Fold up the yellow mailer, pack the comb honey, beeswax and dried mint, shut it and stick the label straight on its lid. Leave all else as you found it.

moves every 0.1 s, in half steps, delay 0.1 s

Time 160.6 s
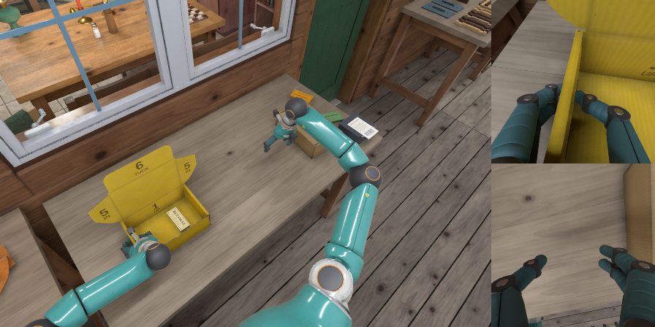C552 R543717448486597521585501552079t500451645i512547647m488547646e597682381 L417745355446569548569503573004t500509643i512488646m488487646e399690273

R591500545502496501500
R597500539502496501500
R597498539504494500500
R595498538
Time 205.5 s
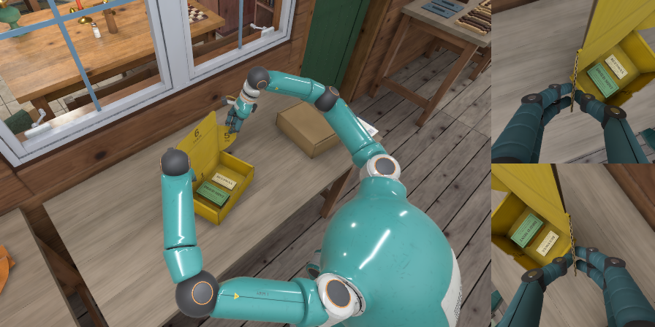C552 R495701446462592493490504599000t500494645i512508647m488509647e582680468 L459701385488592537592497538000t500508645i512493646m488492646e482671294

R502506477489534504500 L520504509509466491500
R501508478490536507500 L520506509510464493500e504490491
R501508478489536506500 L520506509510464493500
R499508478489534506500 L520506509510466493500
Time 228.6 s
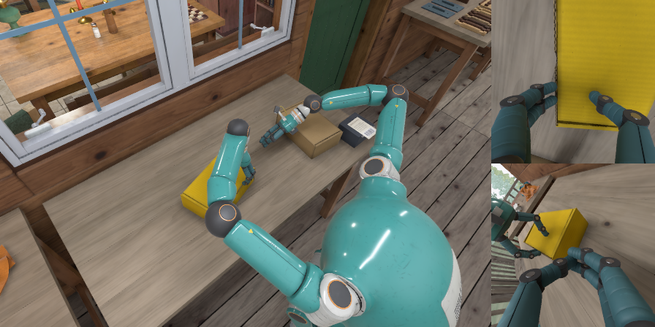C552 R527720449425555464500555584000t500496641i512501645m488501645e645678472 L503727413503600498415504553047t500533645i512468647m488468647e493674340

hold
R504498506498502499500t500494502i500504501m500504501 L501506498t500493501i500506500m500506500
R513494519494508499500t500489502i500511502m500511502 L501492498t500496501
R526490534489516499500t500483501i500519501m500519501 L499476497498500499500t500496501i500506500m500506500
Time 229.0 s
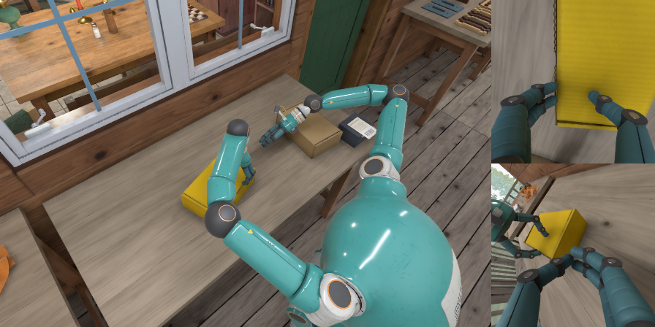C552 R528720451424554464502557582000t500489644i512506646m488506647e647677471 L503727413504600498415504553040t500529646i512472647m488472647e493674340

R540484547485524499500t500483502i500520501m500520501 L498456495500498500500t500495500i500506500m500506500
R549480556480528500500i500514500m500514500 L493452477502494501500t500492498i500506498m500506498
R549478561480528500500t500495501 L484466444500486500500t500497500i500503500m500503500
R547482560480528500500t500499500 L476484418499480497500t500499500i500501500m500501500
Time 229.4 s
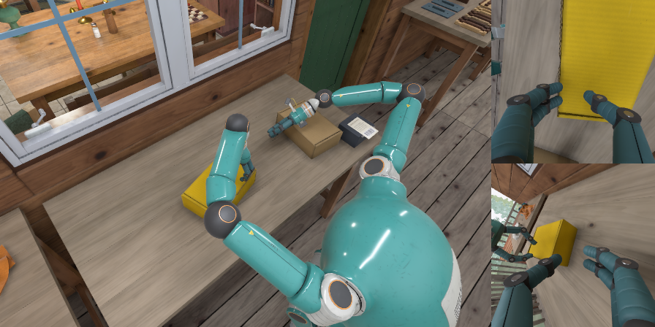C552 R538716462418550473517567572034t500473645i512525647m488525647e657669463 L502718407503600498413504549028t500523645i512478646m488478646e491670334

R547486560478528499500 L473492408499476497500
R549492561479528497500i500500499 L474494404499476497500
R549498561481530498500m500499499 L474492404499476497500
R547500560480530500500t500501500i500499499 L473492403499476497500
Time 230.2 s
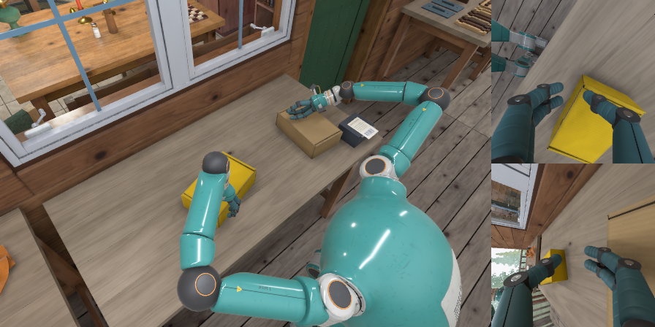C552 R559714489412547495542583536033t500474645i512525646m488524647e669664451 L490715365507600500401507515029t500524645i512477647m488477647e483668292

R547504560478528499500 L473494403499476497500
R547502560480528500500 L475494411499478497500
R549500561481530498500 L481496432496484498500
R548502562481530498500 L489498457498490499500
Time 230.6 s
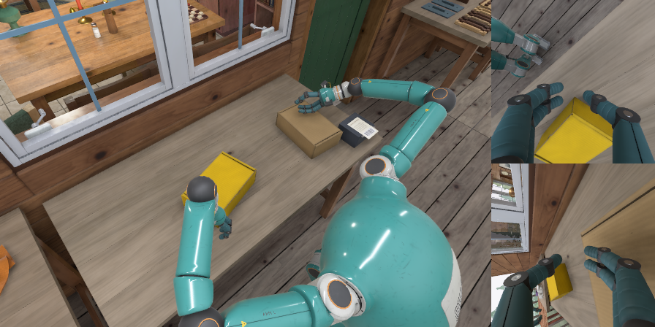C552 R569714502412547507548587512033t500474645i512525646m488524647e671662448 L484714347508600501400509499029t500524645i512477647m488477647e486670273

R546502561481528498500 L495498482
R543502555481526498500
R533500542486522498500
R520500527491514500500
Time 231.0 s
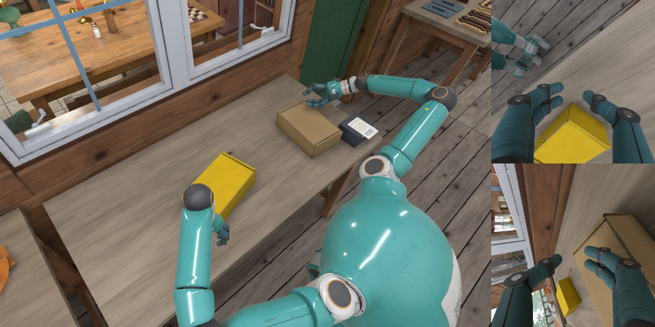C552 R578715514415550517549587491033t500474645i512525646m488524647e670660447 L484714344509600501400509497029t500524645i512477647m488477647e487670271

R509500513
hold
hold
hold
B500503495
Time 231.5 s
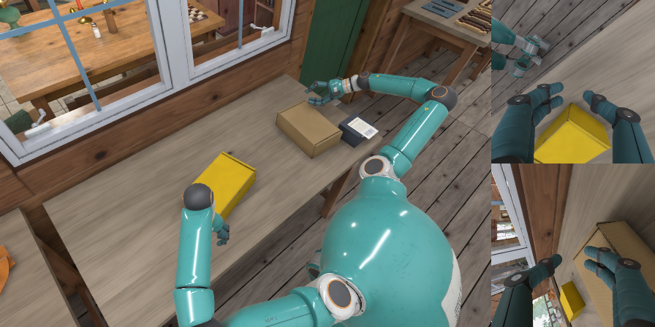C552 R580715516415550518549587489033t500474645i512525646m488524647e670660447 L484714344509600501400509497029t500524645i512477647m488477647e487670271

B500507486
B500513476
B501519466
B501524456
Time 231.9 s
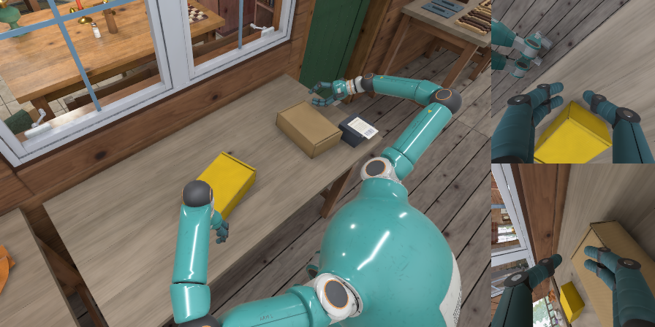C552 R587715514416550523548587486033t500474645i512524646m488524647e674660439 L483713348509600500400509503029t500524645i512477647m488477647e480670276

B501528448
B501531442
B502534438
B502536435
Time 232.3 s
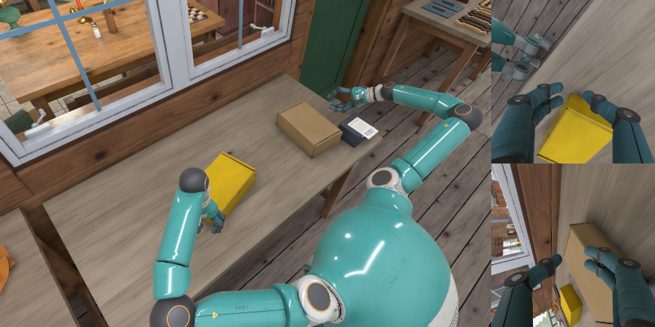C552 R609715505421550536545587479033t500474645i512524646m488524647e683660416 L479713358509600499402509518029t500524645i512477647m488477647e464670288

B502536433
B502536434
B502534437
B502532440
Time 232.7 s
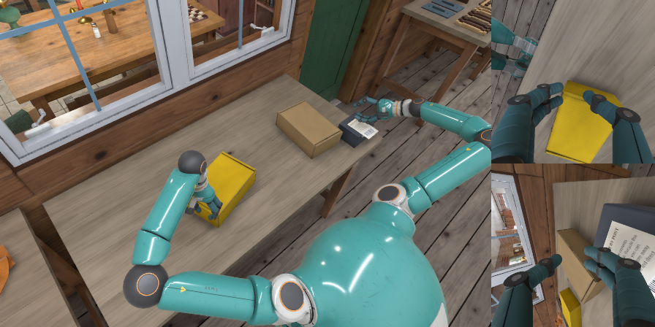C552 R633715490430550551540587470033t500474645i512524646m488524647e689661388 L477714371508600497408509538029t500524645i512477647m488477647e449670305

B502529446
B501525454
B501520462
B500515471
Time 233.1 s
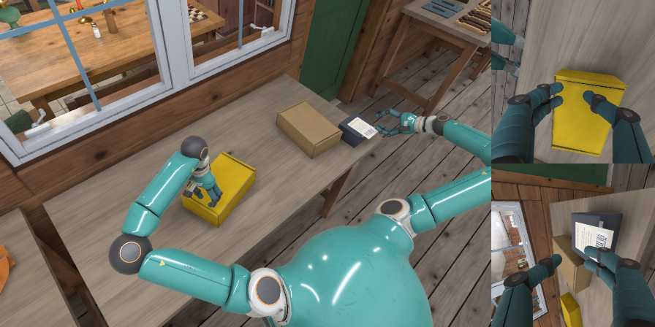C552 R650715475439550561535587465033t500474645i512524646m488524647e689661367 L477714382508600496415509551029t500524645i512477647m488477647e440670320

B500510482
B500504492
hold
hold
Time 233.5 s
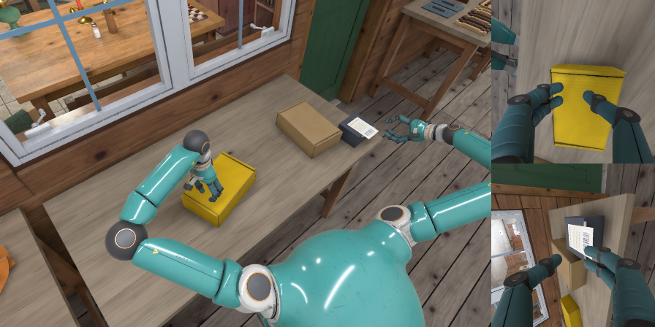C552 R655715470442550564533587463033t500474645i512524646m488524647e689660362 L478714385508600496417509555029t500524645i512477647m488477647e438670324

hold
hold
hold
hold
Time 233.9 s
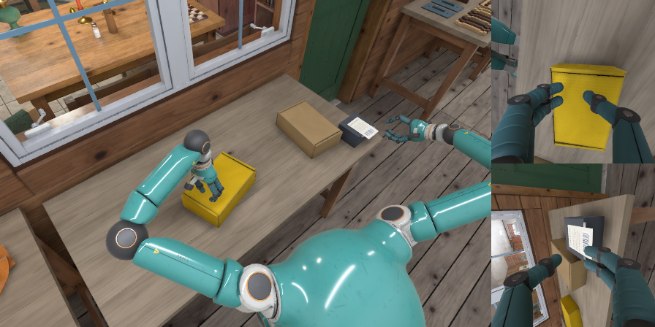C552 R655715470441550564533587463033t500474645i512524646m488524647e689660362 L478714385507600496417509555029t500524645i512477647m488477647e438670324

R496514500
R491532500
R484548501
R480558504
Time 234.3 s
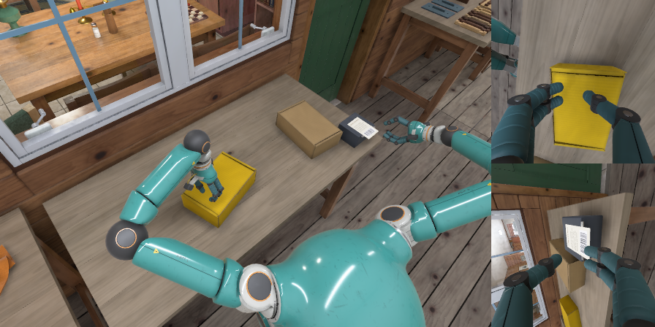C552 R654719470442550564533587463033t500474645i512524646m488524647e690663363 L478714385507600496417509555029t500524645i512477647m488477647e438670324

R474554512
R472544522
R473534529
R476524528
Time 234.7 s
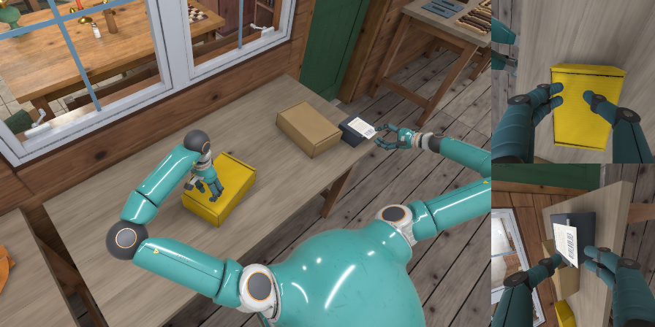C552 R648730473441550564533587463033t500475645i512524646m488524647e691668371 L478714385507600496417509555029t500524645i512477647m488477647e438670324

R482514520
R487506514
R492502507
hold
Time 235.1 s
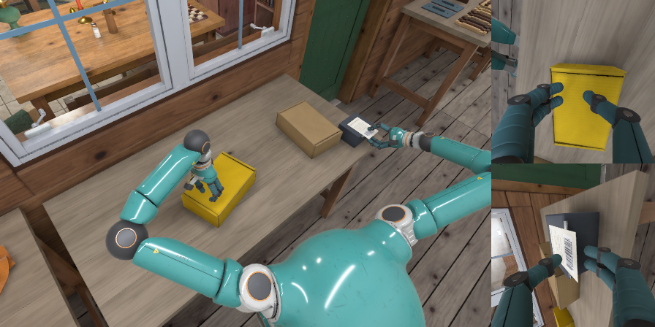C552 R644733478441550564533587463033t500475645i512524646m488524647e691670375 L478714385507600496417509555029t500524645i512477647m488477647e438670324

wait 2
Rt500504500i500495500m500495500
hold
Rt500504500i500495500
Rt500504500i500495500m500495500
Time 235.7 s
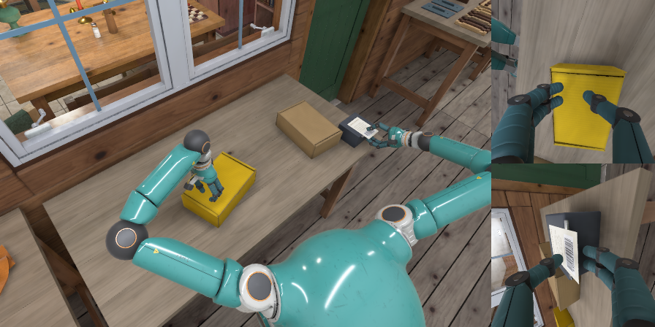C552 R644733478441550564533587463026t500478645i512521647m488521647e691670375 L478714385507600496417509555029t500524645i512477647m488477647e438670324

Rt500504500i500495500m500495500
Rt500504500i500495500m500495500
Rt500504500i500495500m500495500
Rt500504500i500495500m500495500
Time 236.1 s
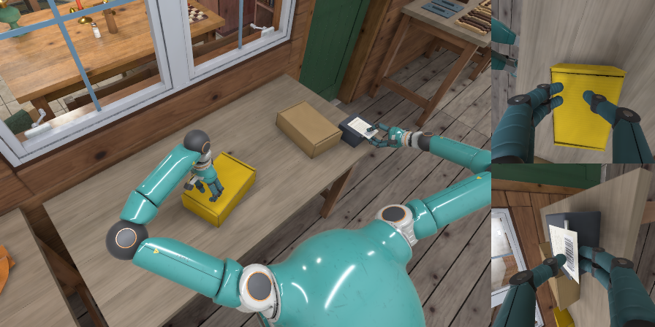C552 R644733478441550564533587463016t500482645i512515647m488516647e691670374 L478714385507600496417509555029t500524645i512477647m488477647e438670324

Rt500504500i500495500m500495500
Rt500504500i500495500m500495500
Rt500504500i500495500m500495500
Rt500502500i500495500m500495500
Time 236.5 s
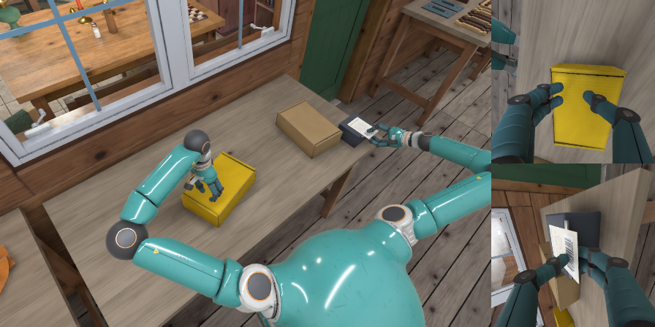C552 R644733478441550564533587463007t500486645i512510647m488510647e691670374 L478714385507600496417509555029t500524645i512477647m488477647e438670324

Rt500499500i500495500m500495500
Rt500502499i500499499m500499499
Rt500505498i500498498m500498498
Rt500506498
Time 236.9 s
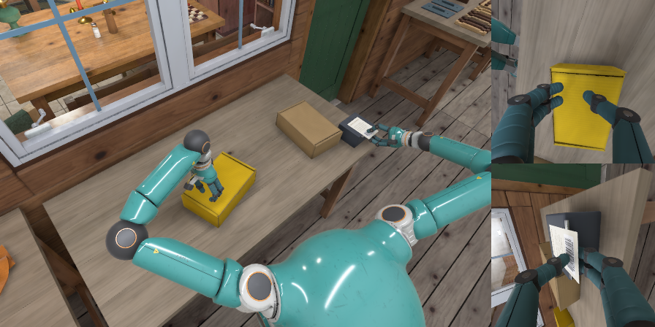C552 R644733478441550564533587463002t500487645i512506646m488506646e691670374 L478714385507600496417509555029t500524645i512477647m488477647e438670324

Rt500506498i500498499m500498499
hold
hold
hold
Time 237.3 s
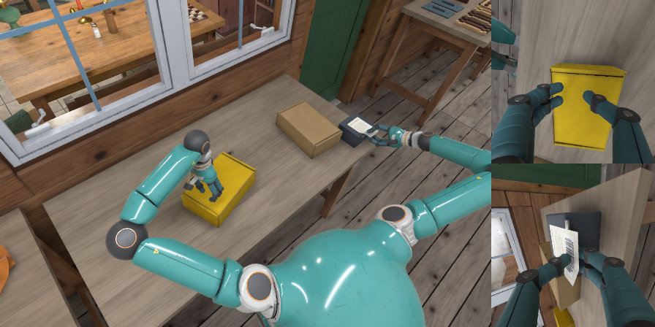C552 R644733478441550564533587463000t500489645i512506646m488505645e691670374 L478714385507600496417509555029t500524645i512477647m488477647e438670324

hold
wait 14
R501498498
hold
R500496500i500497499
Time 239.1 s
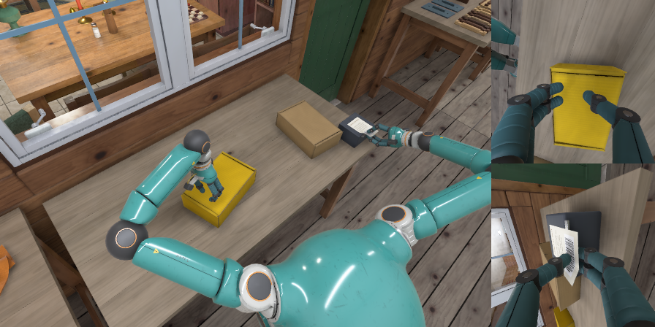C552 R644732478441550564533587463000t500489645i512506646m488505645e691670374 L478714385507600496417509555029t500524645i512477647m488477647e438670324

hold
hold
hold
Rt500503499
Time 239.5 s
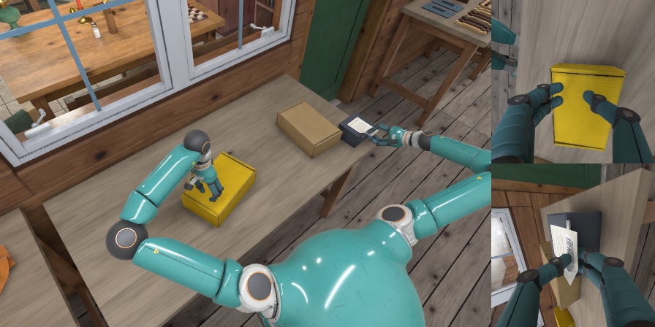C552 R644732478441550564533587463000t500489645i512506646m488505645e691669374 L478714385507600496417509555029t500524645i512477647m488477647e438670324

hold
hold
hold
Rm500498500
hold
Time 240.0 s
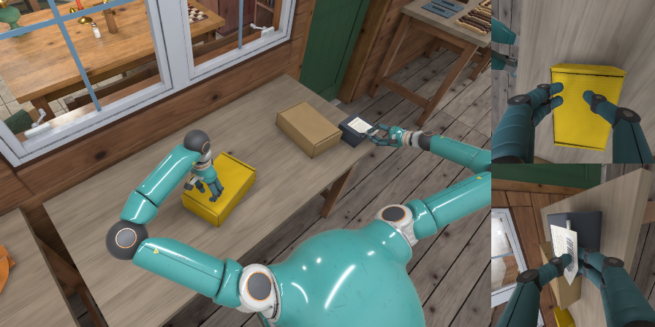C552 R644732478441550564533587463000t500489645i512506646m488505645e691669374 L478714385507600496417509555029t500524645i512477647m488477647e438670324

hold
Rt500505498i500496498m500498499
R503498499i500495498m500497498
R503496499t500506498
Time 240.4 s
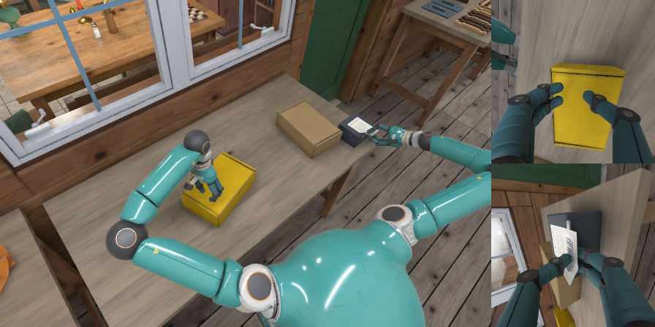C552 R644732478441550564533587463000t500490645i512505646m488504645e691669374 L478714385507600496417509555029t500524645i512477647m488477647e438670324

R503494499
R504490497m500498499
R508482493m500497499
R512466488i500495498m500495498
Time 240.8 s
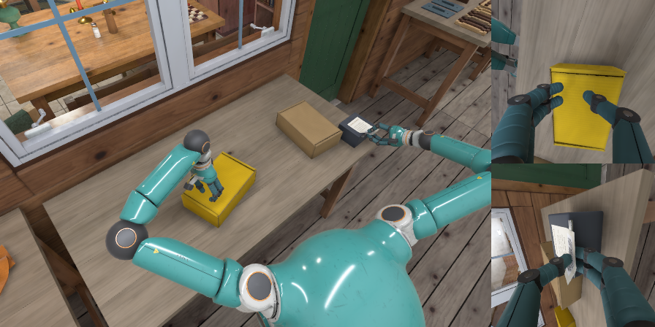C552 R645730477441550564533587463000t500491645i512504645m488504645e691668373 L478714385507600496417509555029t500524645i512477647m488477647e438670324

R514456484t500502499i500498499m500497499
R516446479
R519442478
R517452483
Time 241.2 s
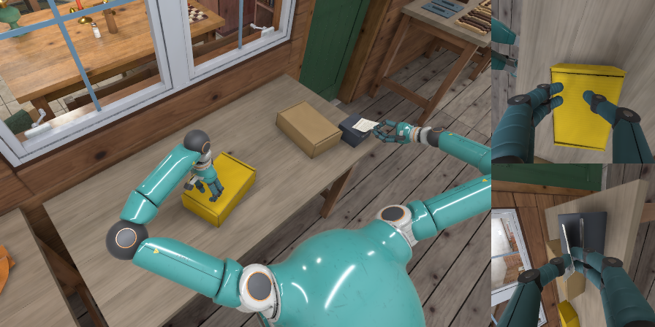C552 R648720473442550564533587463000t500491645i512504645m488504645e689662366 L478714385507600496417509555029t500524645i512477647m488477647e438670324

R512466488
R507482494
hold
hold
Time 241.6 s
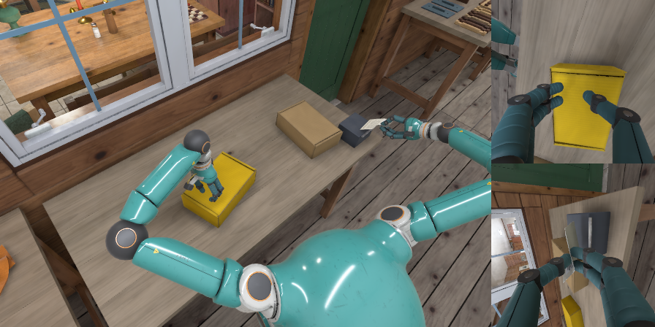C552 R650714471442550564533587463000t500491645i512504645m488504645e689660363 L478714385507600496417509555029t500524645i512477647m488477647e438670324

hold
R490480498500496500500
R478458496500490500500
R458450491500482500500
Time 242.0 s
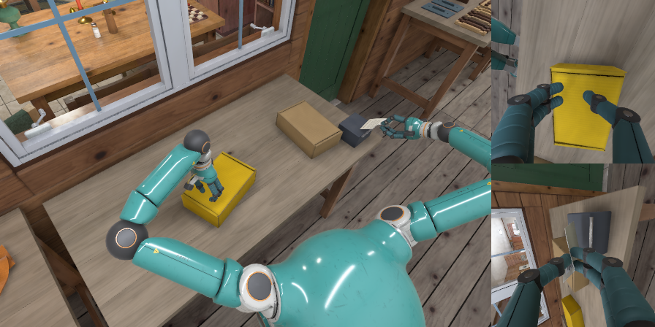C552 R649711471440550563534587464000t500491645i512504645m488504645e688659363 L478714385507600496417509555029t500524645i512477647m488477647e438670324

R436454485500476500500
R417472479500472500500
R404490475500468500500
R397496474500468500500
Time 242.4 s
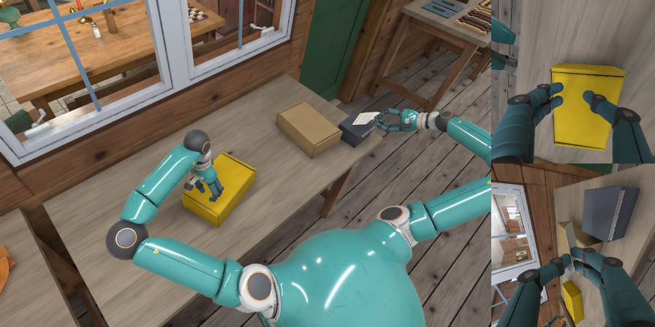C552 R634703467430550551541586470000t500491645i512504645m488504645e686658366 L478714385507600496417509555029t500524645i512477647m488477647e438670324

R397498476500468500500
R397498474500468500500
R397498474501466503500
R397498474499468502500
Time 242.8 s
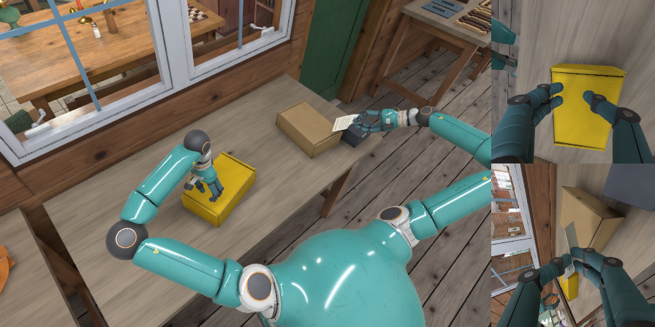C552 R611702461420550532547586481000t500491645i512504645m488504645e686661375 L478714385507600496417509555029t500524645i512477647m488477647e438670324

R395498475500468500500
R395498475500466500500
R395498475499466502500
R397498476500468500500
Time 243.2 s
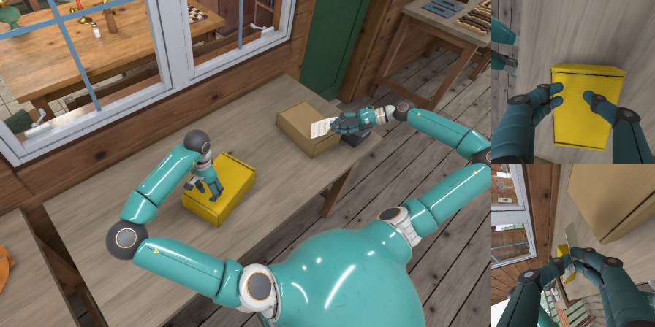C552 R588702455414550511550586493000t500491645i512504645m488504645e683673392 L478714385507600496417509555029t500524645i512477647m488477647e438670324

R397496474500468500500e459616602
R397498474501468503500
R394504468502466501500i500499500m500496498
R397508465500466500500
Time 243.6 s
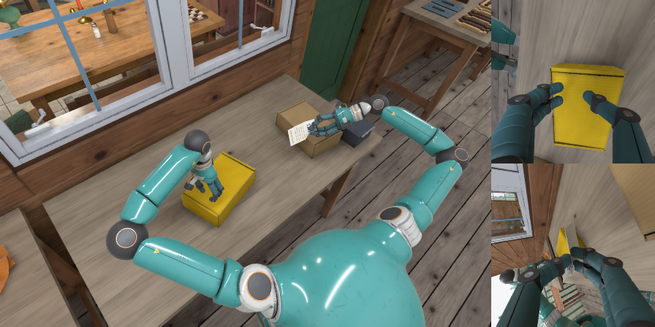C552 R566702449414550490549587506000t500491645i512504645m488504645e671695413 L478714385507600496417509555029t500524645i512477647m488477647e438670324

R399508461500464500500
R399510461500464500500
R399510461500464500500
R399508461500464500500e384514540
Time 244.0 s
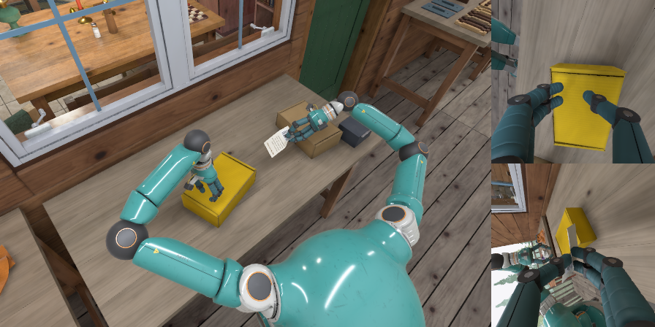C552 R544704440420550467546587519000t500491645i512504646m488503645e648703427 L478714385507600496417509555029t500524645i512477647m488477647e438670324

R399508461500464500500
R399508461500464500500
R398510463500464500500
R398510463499464502500
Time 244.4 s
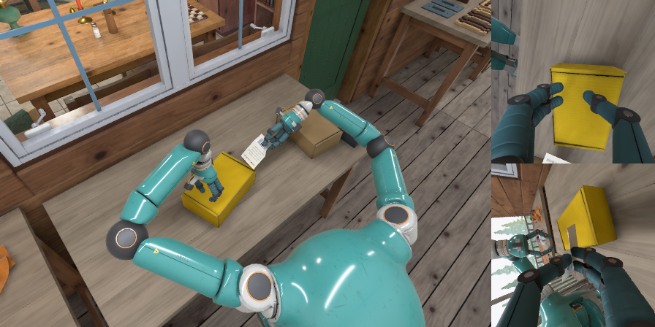C552 R522705432432550446540586531000t500491645i512504646m488503645e620704432 L478714385507600496417509555029t500524645i512477647m488477647e438670324

R399508461499466502500
R401510460502468501500
R411514458502472501500i500497499m500497499
R433524455500482500500
